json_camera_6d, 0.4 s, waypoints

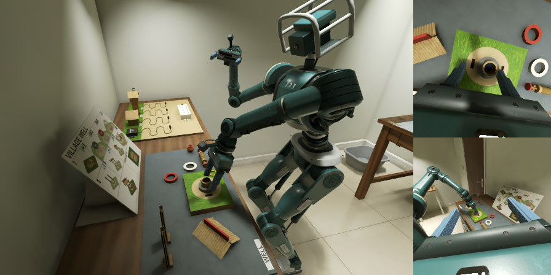R 83 -370 1020, -33 51 -79, -93 -31 19, 110. L 12 150 757, -34 87 36, -25 -46 85, 70. Base. Camera 1409, -2 -88 -48
{"right": {"position": [0.083, -0.370, 1.020], "rotation": [0.149, -0.800, -0.582, -0.932, -0.310, 0.187], "gripper": 0.110}, "left": {"position": [0.012, 0.150, 0.757], "rotation": [-0.906, -0.201, -0.373, -0.250, -0.457, 0.853], "gripper": 0.070}, "base": [0.000, 0.000, 0.000]}

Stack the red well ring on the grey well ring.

{"right": {"position": [0.083, -0.370, 1.020], "rotation": [0.149, -0.799, -0.582, -0.932, -0.310, 0.187], "gripper": 0.110}, "left": {"position": [0.102, 0.176, 0.636], "rotation": [-0.881, -0.470, -0.045, 0.201, -0.459, 0.865], "gripper": 0.070}, "base": [0.000, 0.000, 0.000]}
